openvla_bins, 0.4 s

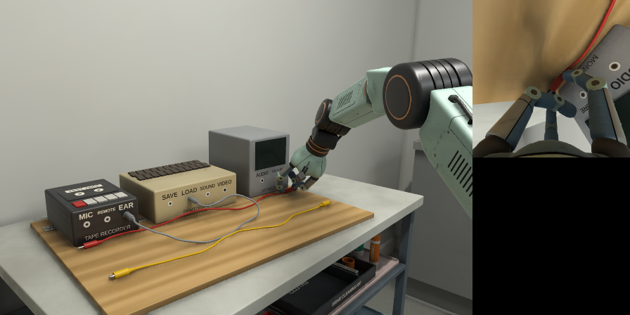R 153 91 1121, -32 74 59, -55 -65 53, 38, tips 0 29 102, 23 16 148, -22 12 146. Base. Camera 1256, 0 -97 -24

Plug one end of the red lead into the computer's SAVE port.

146 133 108 127 113 125 38 128 128 128 123 120 124 128 130 129 128 128 128
